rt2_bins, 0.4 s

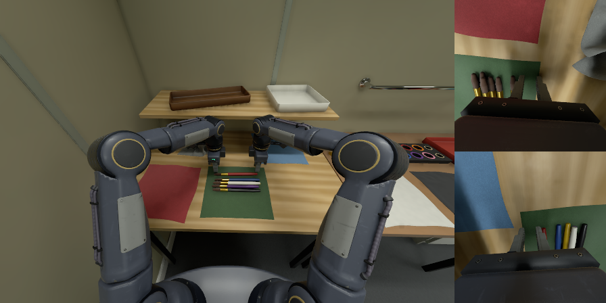R 529 -137 25, 0 0 -100, -100 3 0, 23. L 535 52 18, 0 0 -100, 100 -3 0, 24. Base. Head 0 42. Camera 57 0 549, 74 0 -67, 0 -100 0

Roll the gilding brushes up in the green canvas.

0 128 128 120 128 128 128 202 128 128 124 128 128 128 200 128 128 128 128 128
